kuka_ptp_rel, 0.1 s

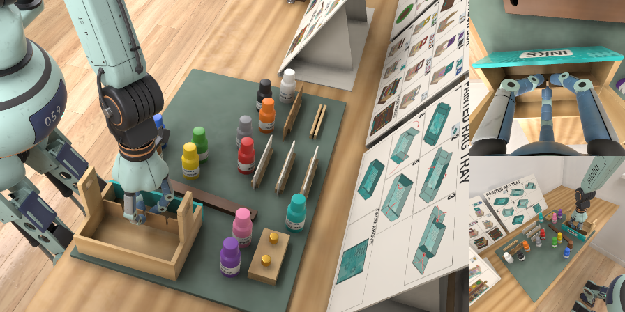R joints 28 32 115 1 24 7, 374 -227 53, 0 -7 -100, 81 -59 4, 13, tips 0 -14 147, 13 7 146, -13 7 147. Torso joints 270. Base. Camera 676 -772 821, -17 68 -72, 97 26 2

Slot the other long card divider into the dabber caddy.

GRIP(22.5)
